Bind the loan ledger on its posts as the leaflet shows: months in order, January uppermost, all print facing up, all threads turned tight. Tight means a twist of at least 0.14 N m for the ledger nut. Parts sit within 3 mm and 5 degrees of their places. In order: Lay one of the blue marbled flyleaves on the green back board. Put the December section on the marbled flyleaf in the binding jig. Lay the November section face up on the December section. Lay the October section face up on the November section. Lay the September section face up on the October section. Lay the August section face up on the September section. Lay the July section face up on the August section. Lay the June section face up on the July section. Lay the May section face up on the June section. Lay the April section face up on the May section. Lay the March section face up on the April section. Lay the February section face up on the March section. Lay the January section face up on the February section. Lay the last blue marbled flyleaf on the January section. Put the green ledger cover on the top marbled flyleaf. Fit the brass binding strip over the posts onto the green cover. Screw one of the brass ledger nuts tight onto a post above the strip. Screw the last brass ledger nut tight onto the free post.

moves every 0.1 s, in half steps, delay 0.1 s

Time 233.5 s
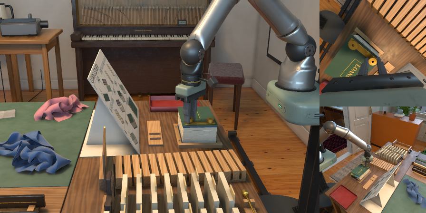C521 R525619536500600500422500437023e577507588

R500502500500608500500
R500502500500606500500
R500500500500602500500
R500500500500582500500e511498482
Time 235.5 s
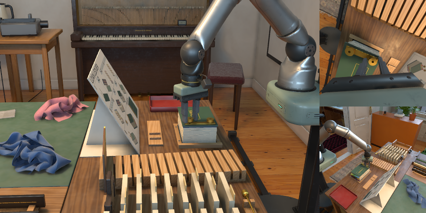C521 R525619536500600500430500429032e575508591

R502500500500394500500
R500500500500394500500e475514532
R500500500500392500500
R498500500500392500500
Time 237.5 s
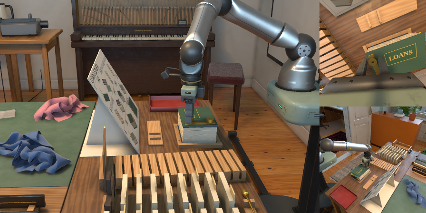C521 R525619536500600500519500598032e556529615

hold
R500502500500502500468
hold
R500500500
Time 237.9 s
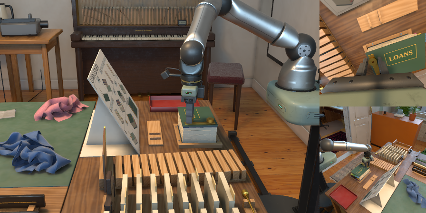C521 R525619536500600500519500598023e556529615

hold
R500500500500504500500
R500500500500522500500
R500500500500546500500
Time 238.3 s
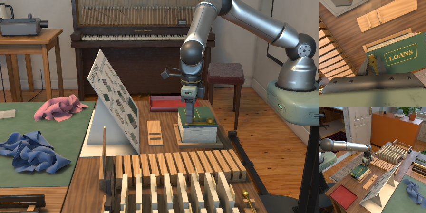C521 R525619536500600500527500596022e556528615

R500500500500574500500
R500500500500596500500e514476484
R500500500500606500500
R500500500500608500500
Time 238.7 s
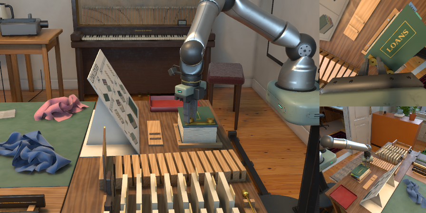C521 R525619536500600500575500566022e558524613

R500500500500608500500e517474477
R500500500500606500500
R500500500500606500500
R500500500500608500500e520480475
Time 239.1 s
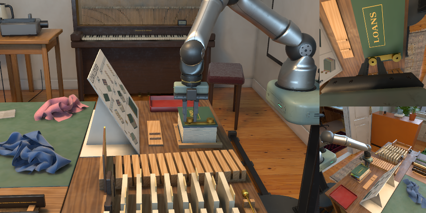C521 R526619536500600500598500479022e564516606

R500500500500608500500
R500500500500608500500
R500500500500606500500
R500500500500606500500e518484473
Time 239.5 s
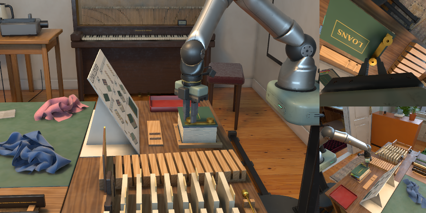C521 R526619536500600500558500419022e567513601

R500500500500608500500
R498500500500608500500
R498500500500608500500
R500500500500608500500
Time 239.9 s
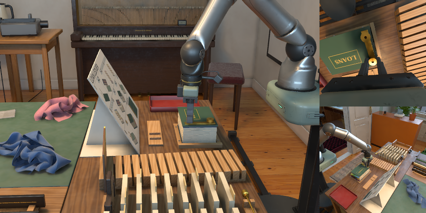C521 R526619536500600500469500405022e573509593

R500500500500606500500e517492477
R500500500500606500500
R500500500500608500500
R500500500500608500500
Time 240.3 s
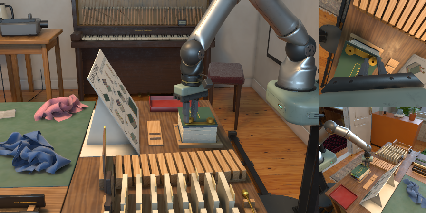C521 R526619536500600500409500459022e578507587

R500500500500606500500
R500500500500602500500
R500498500500584500500
R500498500500560500500e508498489
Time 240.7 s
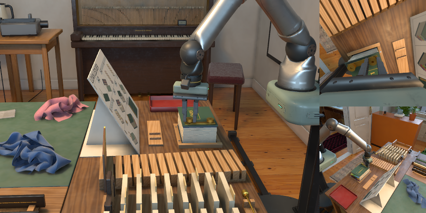C521 R525619536500600500404500527022e581506582

R500498500500530500500
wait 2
R500498500500500500500
hold
R500498500500500500510
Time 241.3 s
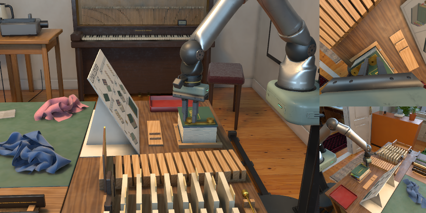C521 R525619536500600500411500545022e583506580

hold
hold
hold
R500502502500486500500
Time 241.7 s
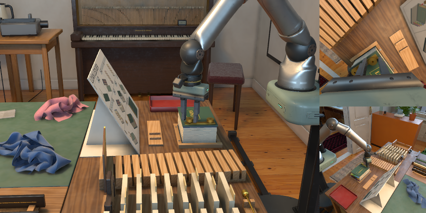C521 R525619536500600500411500545032e583505580

R500502502500464500500
R500500500500438500500
R500500498500412500500
R500500500500396500500
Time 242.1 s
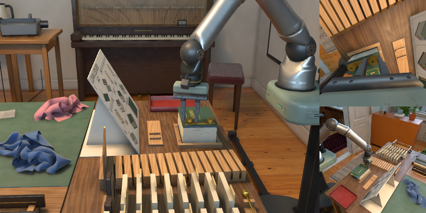C521 R525619536500600500400500501032e580506583

R500500500500392500500e477506534
R500500500500392500500
R500500500500394500500
R500500500500394500500
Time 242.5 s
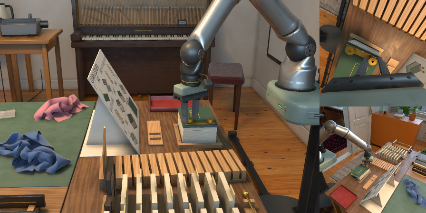C521 R525619536500600500433500426032e576507590

R500500502500392500500
R500500500500392500500e475514532
R500500500500394500500
R500500500500394500500
